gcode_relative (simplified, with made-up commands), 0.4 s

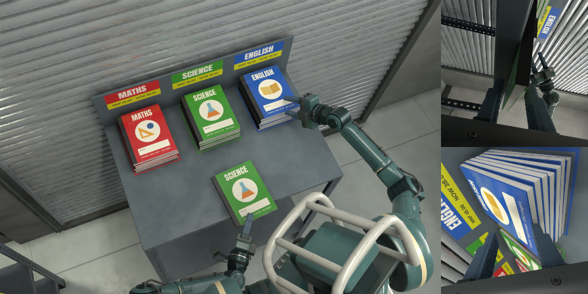R 645 -258 993, 75 40 -53, -58 3 -81, 46. L 347 11 888, 79 -61 0, 0 -1 100, 29. Base. Camera -15 287 2302, 41 -18 -90, -37 -93 2

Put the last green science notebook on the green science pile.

T2 G91 G1 X5.3 Y-4.2 Z-0.8 A0.0 B0.0 C0.0 S0.0
